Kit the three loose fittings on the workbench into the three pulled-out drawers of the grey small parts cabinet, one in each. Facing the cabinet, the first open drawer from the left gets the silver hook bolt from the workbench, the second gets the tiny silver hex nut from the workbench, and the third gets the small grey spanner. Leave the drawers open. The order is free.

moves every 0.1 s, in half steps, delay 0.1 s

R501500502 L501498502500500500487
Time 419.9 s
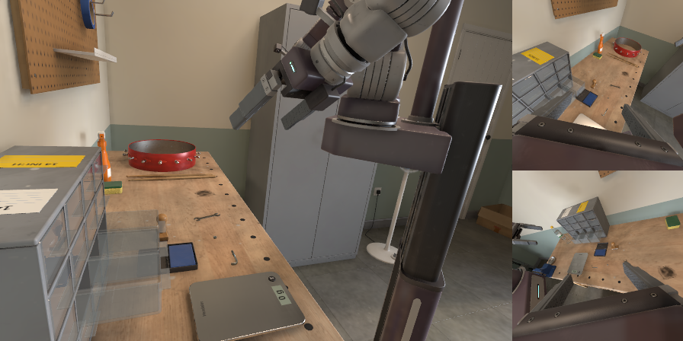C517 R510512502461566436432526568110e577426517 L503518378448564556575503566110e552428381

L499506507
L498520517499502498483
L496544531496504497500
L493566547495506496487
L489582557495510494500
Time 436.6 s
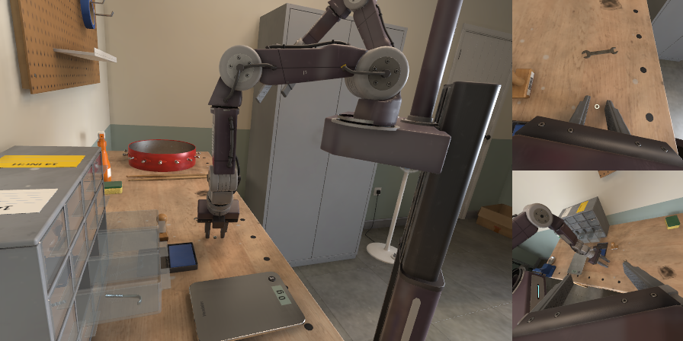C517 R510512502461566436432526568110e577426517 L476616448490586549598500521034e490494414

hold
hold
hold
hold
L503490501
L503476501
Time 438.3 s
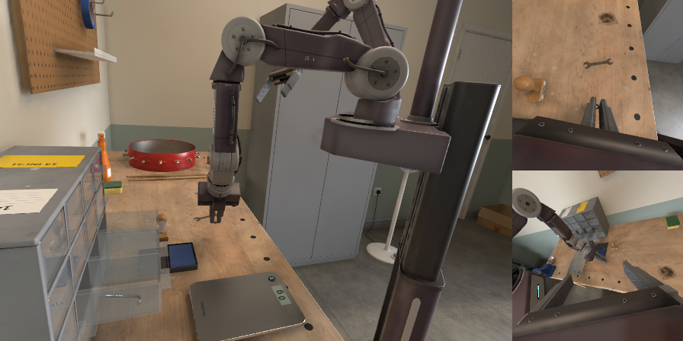C517 R510512502461566436432526568110e577426517 L476602447488586549597500523009e491479413

L490424480500470500500
L488418477502466499500
L487420475503464501500
L483428471501462502500
L479436464500462500500
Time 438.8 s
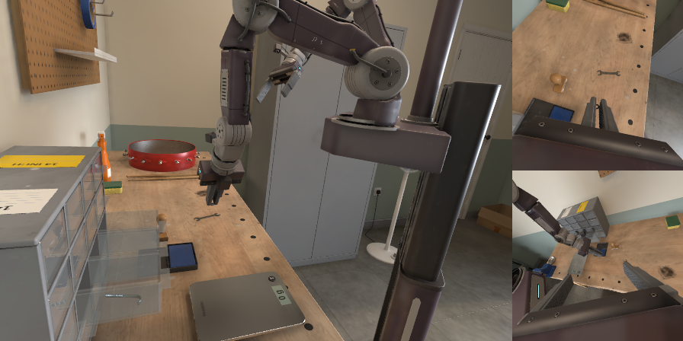C517 R510512502461566436432526568110e577426517 L473585442476586546589500546009e496463411

L475448452502464499500
L472458445501464502500
L469472440501464502500
L468482438501462502500
L467490436501462502500
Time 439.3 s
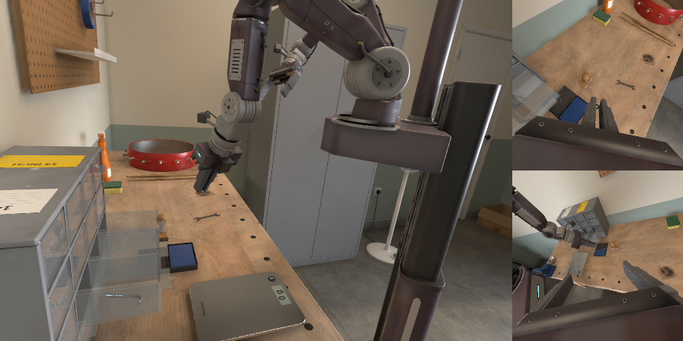C517 R510512502461566436432526568110e577426517 L465572428461585535566500575009e503451405

L468494433498462501500
L468496433498462501500
L468496433498462501500
L467496432499462503500
L468494429499464503500
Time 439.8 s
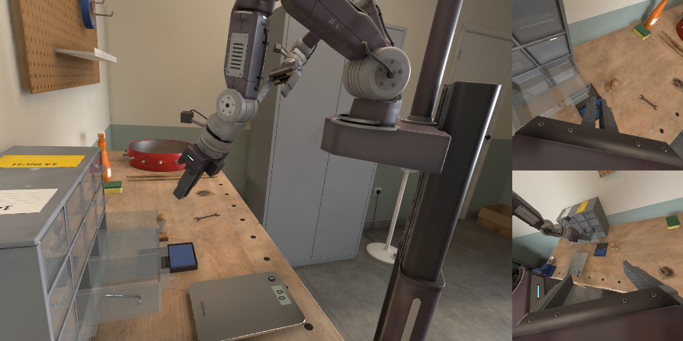C517 R510512502461566436432526568110e577426517 L457571412451585521540500592009e504451401

L467494427499464503500
L465496423498462501500
L462500418498462501500
L461506416499464503500
L464526422499472503500
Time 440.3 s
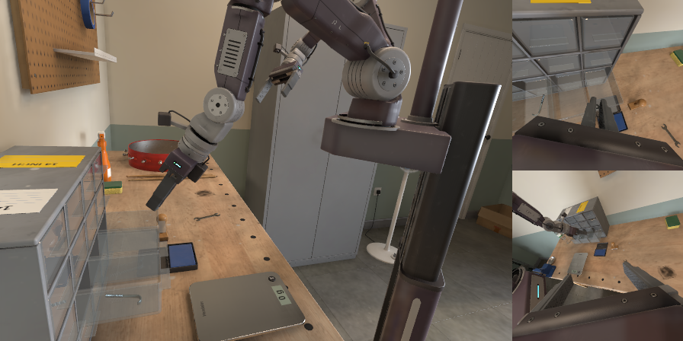C517 R510512502461566436432526568110e577426517 L447570392446584504507500600009e504453396

L470548432498480501500
L481564454
L490568476498496501500
L498560492
L503546501
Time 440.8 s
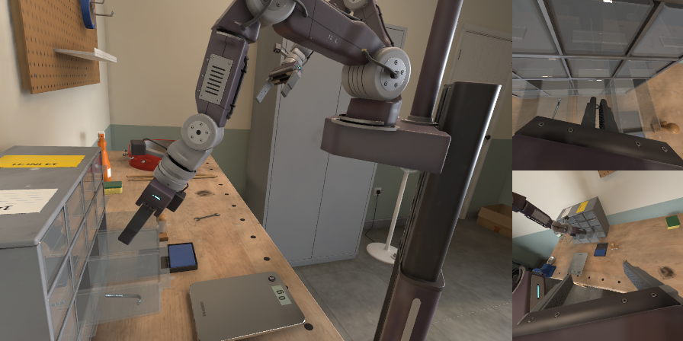C517 R510512502461566436432526568110e577426517 L440584377446584495491500600009e499467389

L504534503
L504524503
L504518503
L503512501
L503506501
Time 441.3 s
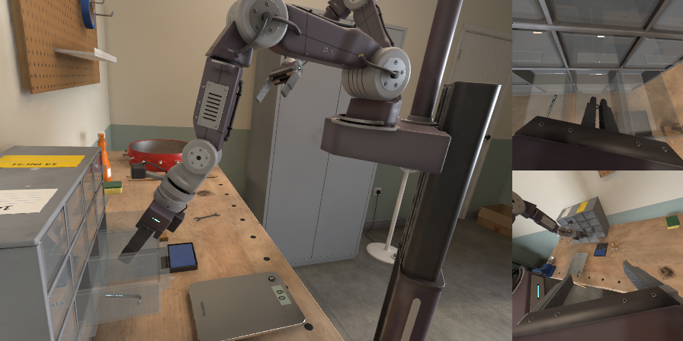C517 R510512502461566436432526568110e577426517 L440593377446584495491500600009e497476388

L503502501
hold
L503500501500500500513
hold
hold
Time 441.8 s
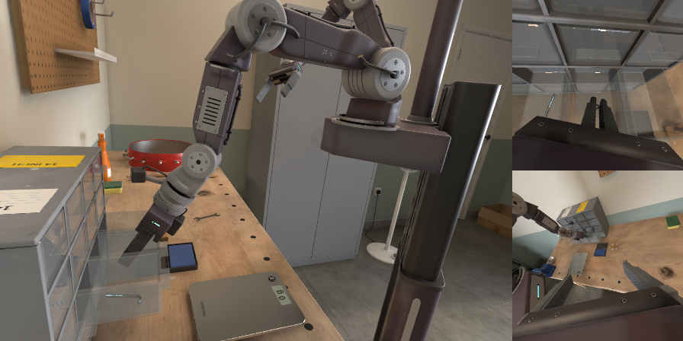C517 R510512502461566436432526568110e577426517 L440595377446584495491500600009e497477388

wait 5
L505498502
hold
L504496503
hold
hold
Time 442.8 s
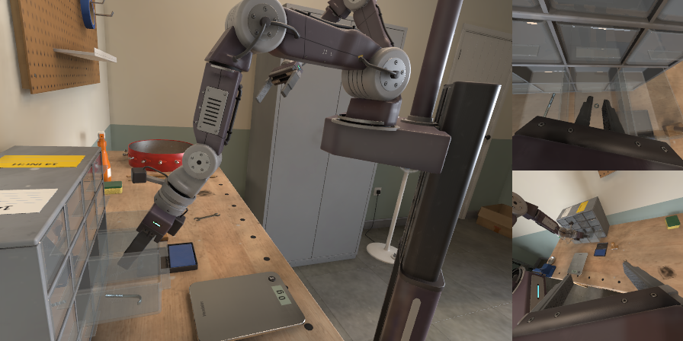C517 R510512502461566436432526568110e577426517 L440595377446584495491500600022e497477388

L504484500
L505464502
L506434504
L512414510500500500514
L516410528504500498500
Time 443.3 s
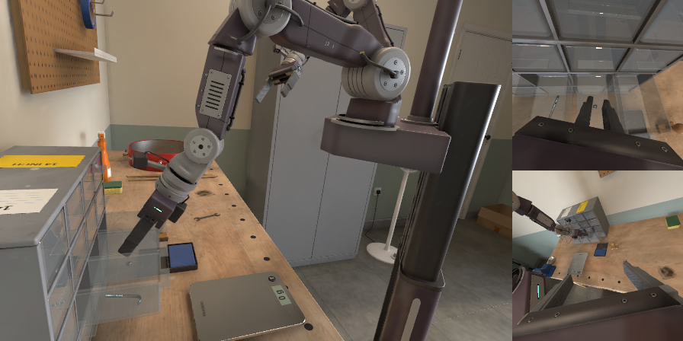C517 R510512502461566436432526568110e577426517 L441585378446584495491501600022e498470389

L519422551506498495500
L523450576511496490500
L527476596512496485500
L530496606512494480500
L532506610511492478500
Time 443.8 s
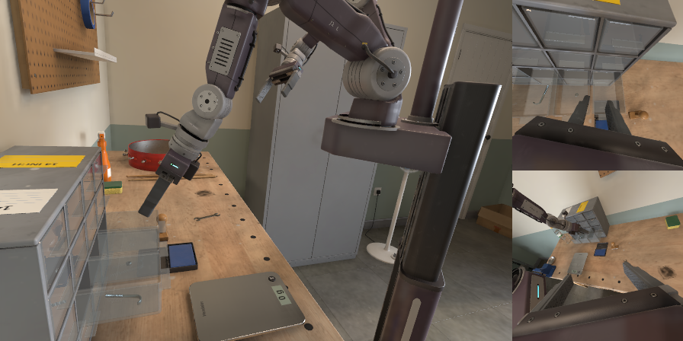C517 R510512502461566436432526568110e577426517 L447572398455589500487493599036e503452403

L534512609509492478500
L532512605507492478500
L528510589502492483500
L526508572500492487500
L523508562500492491500
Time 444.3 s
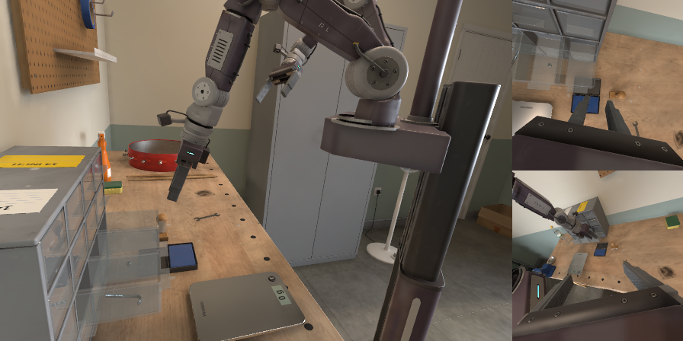C517 R510512502461566436432526568110e577426517 L452574420469595501479492597036e502452417

L525510570496492493500
L529510586494490492500
L530510597490486494500
L528510603489484497500
L527512601489486501500
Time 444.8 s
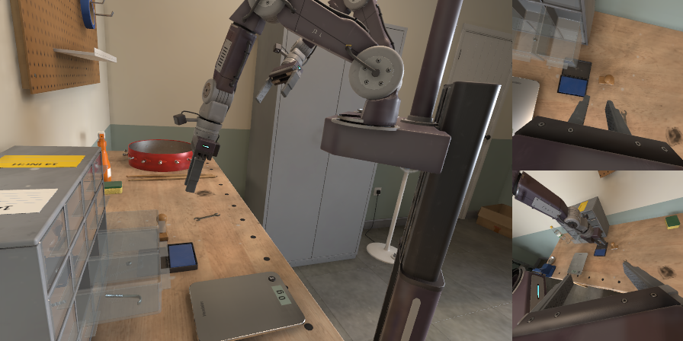C517 R510512502461566436432526568110e577426517 L458576442476597492469500595036e503454434

L525518597489486505500
L522532590488484508500
L520550582489482510500
L516568570491480514500
L513580556491480518500
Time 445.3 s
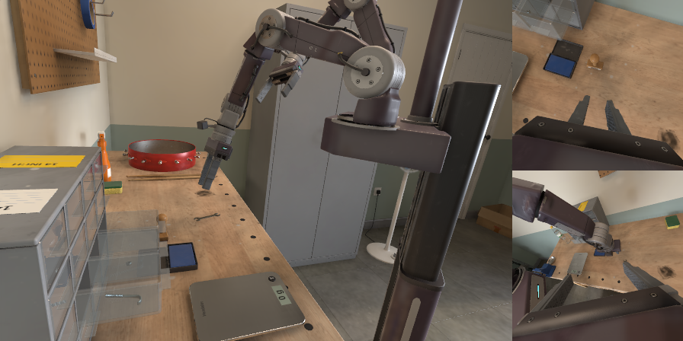C517 R510512502461566436432526568110e577426517 L464588468472593476453508588036e510472460

L510586546494480519500
L507586539499482521500
L506578533501486520500
L504560525503490514500
L502542517505496509500
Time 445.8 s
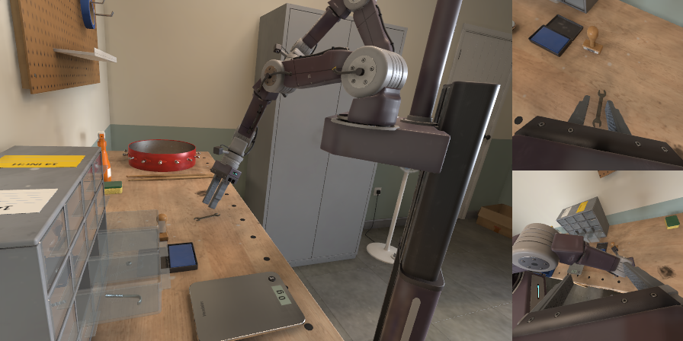C517 R510512502461566436432526568110e577426517 L466607478462587468440503580036e516495469

L501528511
L503516505
hold
hold
hold
hold
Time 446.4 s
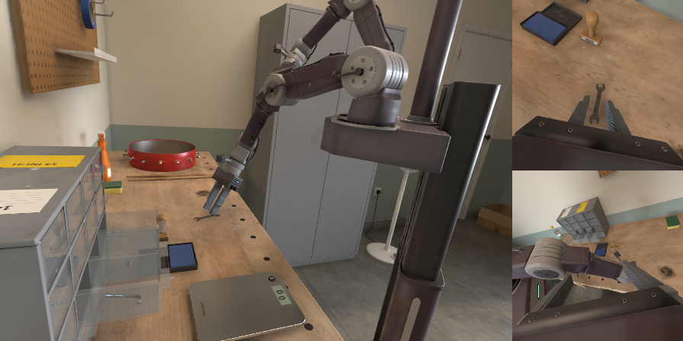C517 R510512502461566436432526568110e577426517 L466613480460587469439500579036e518504470

L499498498
L498498496
hold
hold
L501498497
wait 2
L498502496
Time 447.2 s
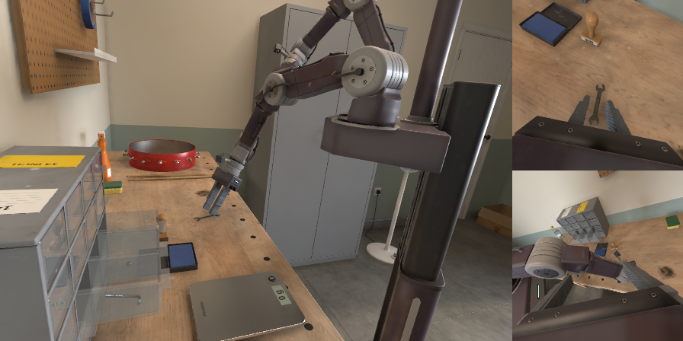C517 R510512502461566436432526568110e577426517 L466613480460587470439500579036e518504469

L495504496
L495504494
L495504494
L495506494
L495506494
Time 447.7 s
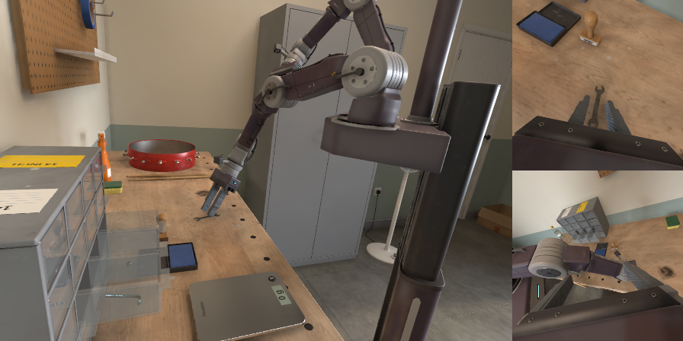C517 R510512502461566436432526568110e577426517 L464614479460587470439500579036e517505469

L495504494
L497504495
L500506496
L501508497
L499508498
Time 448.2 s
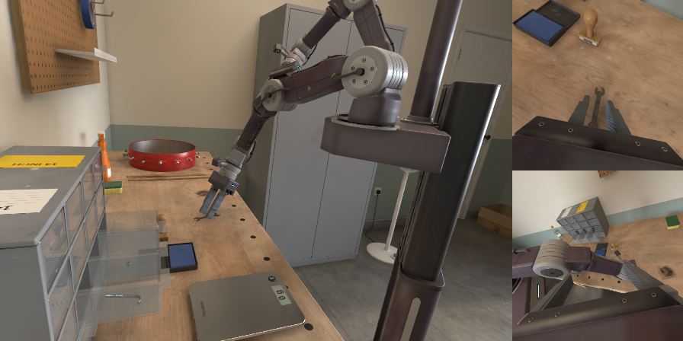C517 R510512502461566436432526568110e577426517 L463616478460587470439500579036e517508468

L501508497
L501498497
hold
hold
hold
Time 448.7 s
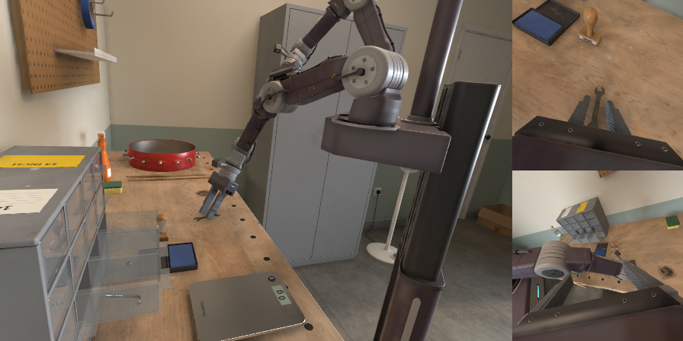C517 R510512502461566436432527568110e577426517 L463616478460587470439500579036e517509467

hold
hold
L502498499500500500464
L502498499500498500500
hold
hold
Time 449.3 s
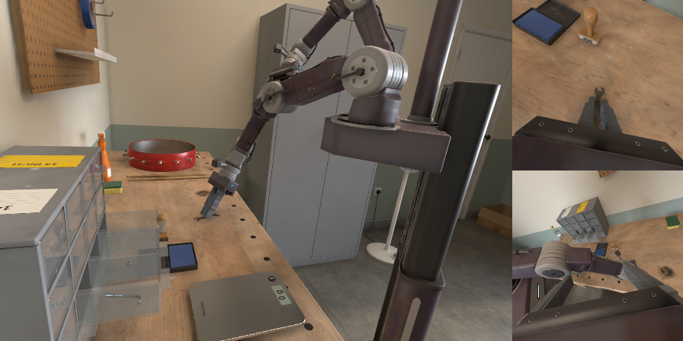C517 R510512502461566436432526568110e577426517 L463616478461587469438500579010e517509467

hold
L501486497
L501472497
L501456497
L504446498
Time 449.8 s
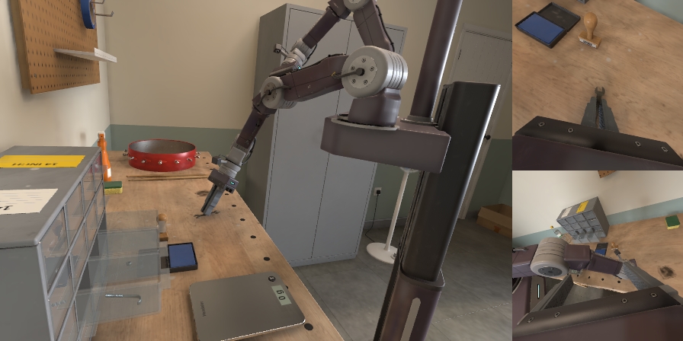C517 R510512502461566436432526568110e577426517 L463613478461587469439500579009e517506468

L504452498
L503466496
L503482496
L501492497
hold
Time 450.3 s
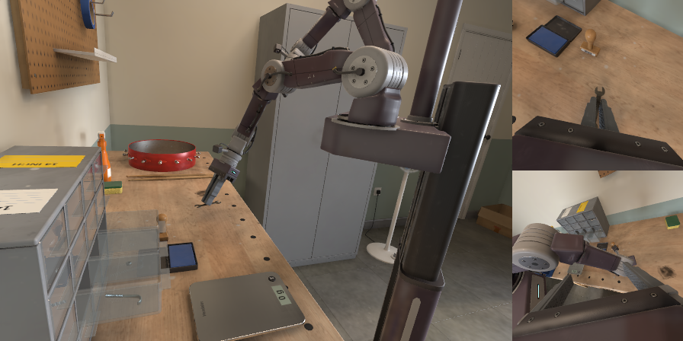C517 R510512502461566436432526568110e577426517 L463604478461587469438500579009e516495469

hold
L499484494500502500500
L498464488
L494436480500504500500
L490414471500506500500
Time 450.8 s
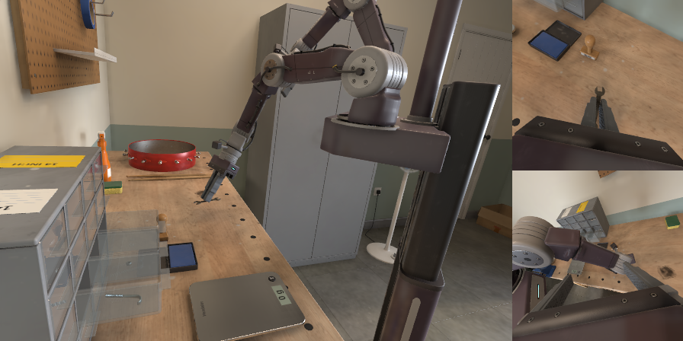C517 R510512502461566436432526568110e577426517 L462599477460587470440500580009e515491469

L488402463498508501500
L486402455498508501500
L478414439497508499500
L471430423499510498500
L467454409500510500500
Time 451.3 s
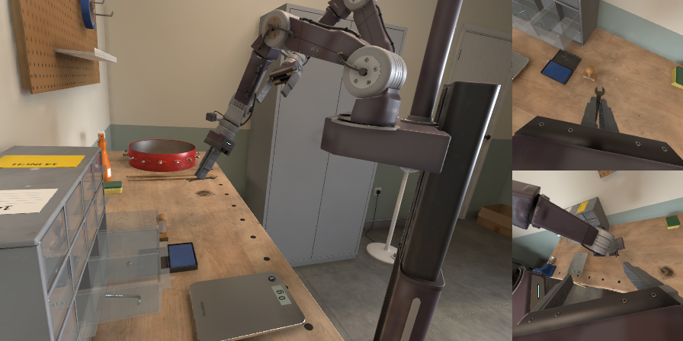C517 R510512502461566436432527568110e577426517 L458576465458587473446500584009e513466461

L463474402498510501500
L461488398498510501500
L463494398498510501500
L463496398500510500500
L463494398500510500500
